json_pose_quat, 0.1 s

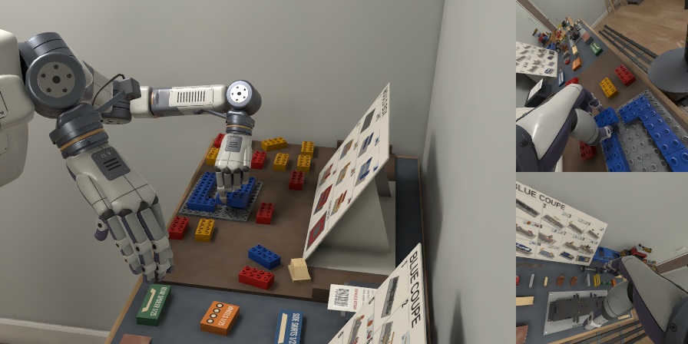R 621 -65 1223, 0 0 -100, 100 0 0, 96, tips 15 -12 123, 21 106 124, 4 106 125, -13 107 122, -28 104 102. L 255 533 924, 0 0 -100, -47 88 0, 16, tips 15 -25 124, 15 -67 125, 6 -45 63, -10 -43 56, -22 -42 51. Base. Camera 1239 -588 1742, -56 70 -45, 77 63 2
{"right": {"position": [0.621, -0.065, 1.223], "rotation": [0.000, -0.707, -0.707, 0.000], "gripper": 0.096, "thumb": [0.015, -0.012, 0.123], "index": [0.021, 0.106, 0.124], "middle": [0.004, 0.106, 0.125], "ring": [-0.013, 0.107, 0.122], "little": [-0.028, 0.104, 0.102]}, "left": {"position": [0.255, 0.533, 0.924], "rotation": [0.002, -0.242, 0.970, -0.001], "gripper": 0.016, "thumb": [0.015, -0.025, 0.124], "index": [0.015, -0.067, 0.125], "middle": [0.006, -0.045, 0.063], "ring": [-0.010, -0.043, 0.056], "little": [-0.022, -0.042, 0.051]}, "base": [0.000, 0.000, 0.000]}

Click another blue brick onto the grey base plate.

{"left": {"position": [0.255, 0.532, 0.917], "rotation": [0.006, -0.238, 0.971, -0.002], "gripper": 0.000, "thumb": [0.016, -0.038, 0.121], "index": [0.017, -0.055, 0.122], "ring": [-0.010, -0.043, 0.057]}}
